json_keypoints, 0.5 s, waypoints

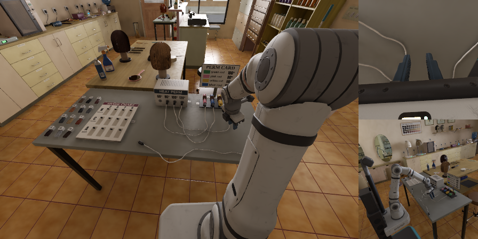R 493 -149 93, 11 -31 -94, -94 -33 0, 29. Base. Camera 6 147 609, 72 -2 -69, -3 -100 0
{"arm": {"points": [480.1, -112.0, 206.2, 516.2, -141.1, 92.9, 470.3, -157.1, 92.8]}, "base": [0.0, 0.0, 0.000]}

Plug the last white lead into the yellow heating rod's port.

{"arm": {"points": [401.6, -176.2, 188.1, 415.3, -221.6, 75.2, 368.3, -209.1, 75.0]}, "base": [0.1, 0.0, 0.000]}
